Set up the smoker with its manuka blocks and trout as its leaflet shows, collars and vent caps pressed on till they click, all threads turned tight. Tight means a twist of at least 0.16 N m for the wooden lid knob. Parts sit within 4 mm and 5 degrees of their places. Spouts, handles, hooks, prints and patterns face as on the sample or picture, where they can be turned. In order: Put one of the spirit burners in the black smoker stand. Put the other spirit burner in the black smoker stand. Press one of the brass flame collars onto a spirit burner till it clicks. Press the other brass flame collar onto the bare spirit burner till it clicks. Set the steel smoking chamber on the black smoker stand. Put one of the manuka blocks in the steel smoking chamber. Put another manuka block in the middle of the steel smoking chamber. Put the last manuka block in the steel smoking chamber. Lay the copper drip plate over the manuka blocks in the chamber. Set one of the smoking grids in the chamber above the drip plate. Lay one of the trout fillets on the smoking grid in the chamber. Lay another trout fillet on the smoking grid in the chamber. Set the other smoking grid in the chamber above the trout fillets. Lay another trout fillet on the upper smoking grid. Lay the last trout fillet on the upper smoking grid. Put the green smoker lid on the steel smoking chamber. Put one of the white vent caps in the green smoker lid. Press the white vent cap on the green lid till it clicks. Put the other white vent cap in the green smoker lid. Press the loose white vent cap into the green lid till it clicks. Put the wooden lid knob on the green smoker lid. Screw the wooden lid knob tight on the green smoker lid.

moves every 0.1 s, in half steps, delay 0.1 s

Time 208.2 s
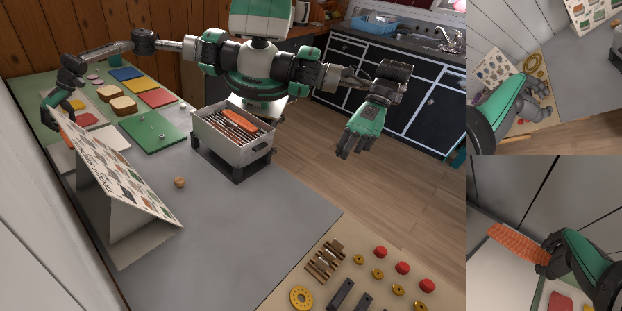C541 R361633439504600497431501428034t515521624i521570625m504569625r487567621l472567609e410589536 L584603379501600500562499578024t515472624i523434625m506433626r490460566l478461560e648591456

R580470579501436495500
R589472567501432495500
R598472550501430495500
R605472530501428497500
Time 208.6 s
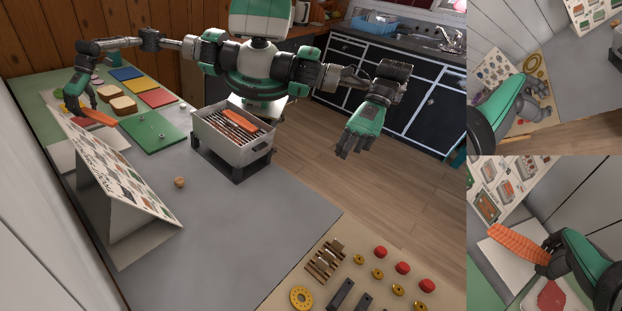C541 R382627454506600501477503403034t515521624i521570625m504569625r487567621l472567609e412593553 L584603379501600500562499578024t515472624i523434625m506433626r490460566l478461560e648591456

R610472511502428496500
R612474494501432495500
R613476479501434495500
R610476471501436495500
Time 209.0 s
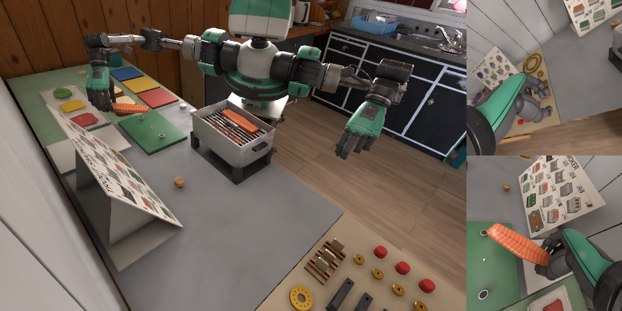C541 R405622452506600505525503403034t515521624i521570625m504569625r487567621l472567609e412592552 L584603379501600500562499578024t515472624i523434625m506433626r490460566l478461560e648591456

R611476469502438496500e490480450
R611476469502438496500e490476443
R611474469501438497500t499516496m501497499e493472435
R609476470500438496500e497476430
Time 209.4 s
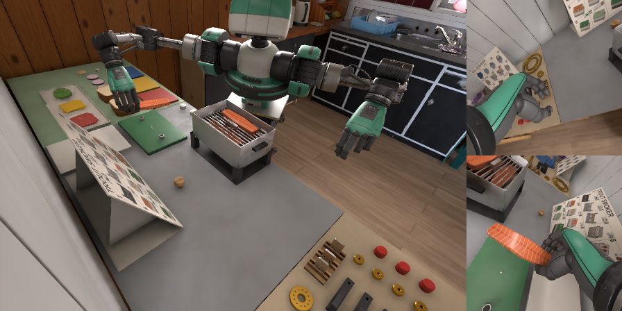C541 R427617446504600508565504424034t515521624i521570625m504569625r487567621l472567609e410587541 L584603379501600500562499578024t515472624i523434625m506433626r490460566l478461560e649591456

R609476470500440496500e502476423
R608476471502440496500e507476415
R609476470502440496500e515476409
R609474470501440497500e521474405
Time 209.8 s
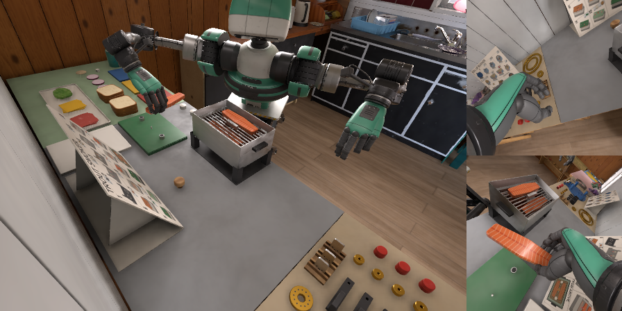C541 R447612440502599511589503454034t515521624i521570625m504569625r487567621l472567609e412582523 L584603379501600500562499578024t515472624i523434625m506433626r490460566l478461560e648591455

R609474470501440497500
R608476471501440497500
R608478471501440497500
R608476471501440497500e561482398
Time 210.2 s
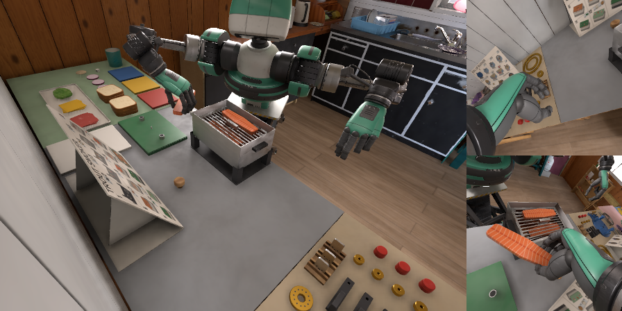C541 R470607434499599511600502496034t515521624i521570625m504569625r487567621l472567609e420578502 L584603379501600500562499578024t515472624i523434625m506433626r490460566l478461560e649591456

R609476472501440497500e577476396
R609474472501440497500e588480401
R610476471502440499500e604488404
R609484470502440499500e618492409
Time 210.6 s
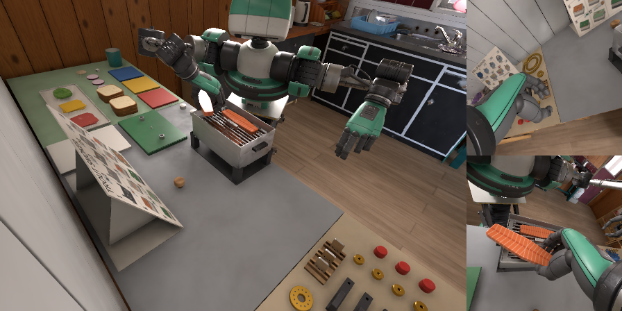C541 R493602427495599511592500540034t515521624i521570625m504569625r487567621l472567609e438575480 L584603379501600500562499578024t515472624i523434625m506433626r490460566l478461560e648591455

R606496472501442497500e623492425
R583536480501454497500 L501500502
R557570486500468500500
R527578494500484500500
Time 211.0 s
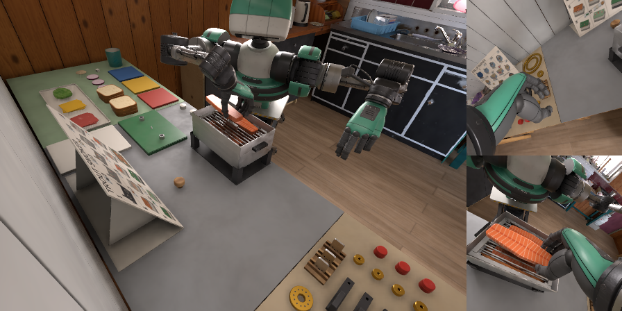C541 R510609423493599510573499568034t515521624i521570625m504569625r487567621l472567609e458577468 L584603379501600500562499578024t515472624i523434625m506433626r490460566l478461560e649591456

R506558499
R498532501
Rt501517496
hold
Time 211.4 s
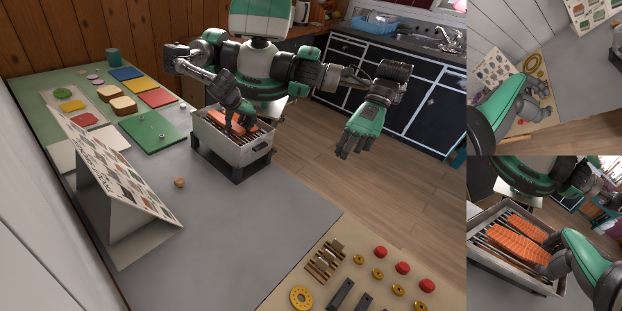C541 R511617422493599509572498570034t515521624i521570625m504569625r487567621l472567609e457581467 L584603379501600500562499578024t515472624i523434625m506433626r490460566l478461560e649591456

hold
hold
hold
hold
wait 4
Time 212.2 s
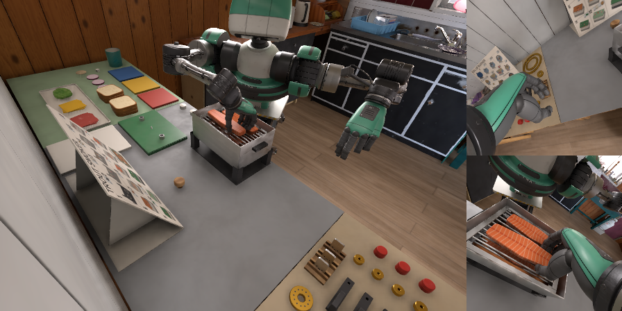C541 R511617422493599509572499570033t515521624i521570625m504569625r487567621l472567609e457581467 L584603379501600500562499578024t515472624i523434625m506433626r490460566l478461560e649591456

R500496500
hold
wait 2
R494502497498506501500
R489504493497510499500e487496505
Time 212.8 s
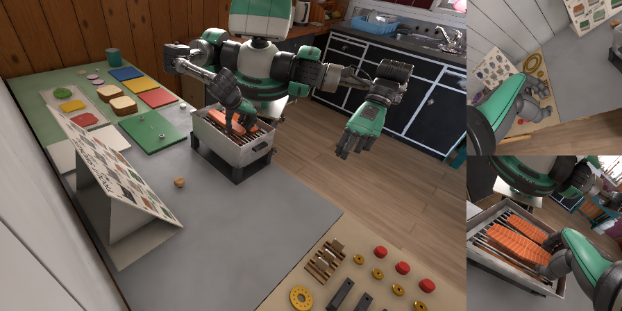C541 R511617422493599509572499569033t515521624i521570625m504569625r487567621l472567609e457581467 L584603379501600500562499578024t515472624i523434625m506433626r490460566l478461560e649591456

R490504494497508499500e489496504
R496504498e495498503
R500510500
R501516502
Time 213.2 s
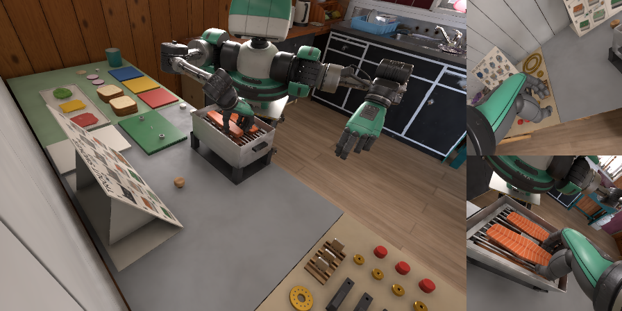C541 R510618421494600508575500566033t515521624i521570625m504569625r487567621l472567609e455581468 L584603379501600500562499578024t515472624i523434625m506433626r490460566l478461560e649591456

R501520502
R500520500
R498512501t502517497i499490498r501497499
hold
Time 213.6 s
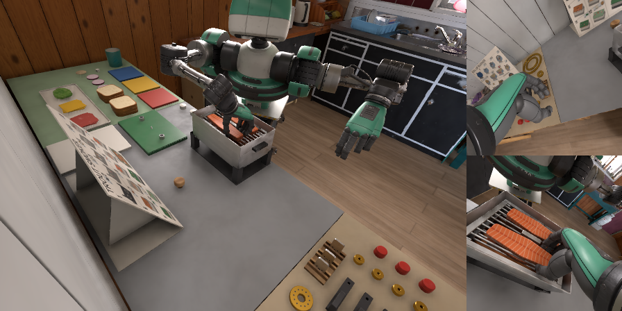C541 R510623421494600508575500566033t515521624i521570625m504569625r487567621l472567609e455583468 L584603379501600500562499578024t515472624i523434625m506433626r490460566l478461560e649591456

hold
hold
hold
R500498500498500501500t500508499i500495499m500498500r500499500
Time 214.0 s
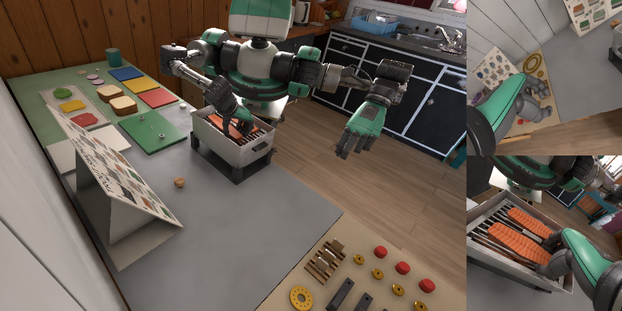C541 R510623421494600508575500566033t516522625i520571626m504569625r488567621l472567609e455583468 L584603379501600500562499578024t515472624i523434625m506433626r490460566l478461560e649591456

R503496501498500504500t499500500i500499500m500499500r500500501
R501494502496500505500t500499500i500501500m500501500r500501500l500501500
R501494502496498505500t500499500i500502500m500502500r500502500l500502500
R501494502496498505500t500499500i500502500m500503500r500503499l500503500
